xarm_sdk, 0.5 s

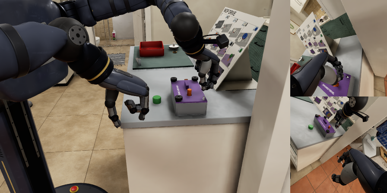R 453 -107 1006, 0 0 -100, 69 72 0, 27, tips 15 17 124, 15 75 125, 6 43 74, -10 41 66, -21 39 59. L 586 188 977, 0 0 -100, -44 -90 0, 14, tips 15 -32 124, 24 -59 126, 6 -63 125, -10 -43 56, -22 -42 51. Base. Camera 655 -510 1286, -34 83 -45, 93 35 -4
right.set_servo_cartesian([452.6, -107.4, 1006.2, 179.9, 0.1, 136.1])
right.set_gripper_position(237)
right.move_thumb(15.3, 17.5, 124.4)
right.move_index(15.2, 75.4, 125.2)
right.move_middle(6.5, 43.1, 73.7)
right.move_ring(-9.8, 40.6, 65.6)
right.move_little(-21.5, 39.3, 59.4)
left.set_servo_cartesian([586.0, 187.8, 977.3, -180.0, 0.0, -26.1])
left.set_gripper_position(126)
left.move_thumb(15.0, -31.9, 124.1)
left.move_index(24.0, -59.2, 125.5)
left.move_middle(5.9, -63.1, 125.3)
left.move_ring(-10.2, -42.9, 56.0)
left.move_little(-21.9, -41.6, 50.7)
base.move(0.0, 0.0, 0.0)

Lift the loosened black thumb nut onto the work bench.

right.set_servo_cartesian([452.3, -106.7, 1006.3, 179.9, 0.2, 136.1])
right.set_gripper_position(235)
right.move_thumb(15.2, 17.6, 124.4)
right.move_index(15.2, 75.2, 125.2)
right.move_middle(6.5, 43.4, 73.5)
right.move_little(-21.1, 38.5, 58.9)
left.set_servo_cartesian([608.7, 250.9, 977.2, -180.2, 0.2, -72.7])
left.set_gripper_position(0)
left.move_thumb(15.0, -49.9, 118.1)
left.move_index(21.9, -49.4, 122.1)
left.move_middle(5.9, -53.1, 120.3)
left.move_ring(-10.6, -42.3, 55.8)
left.move_little(-21.2, -40.8, 51.4)
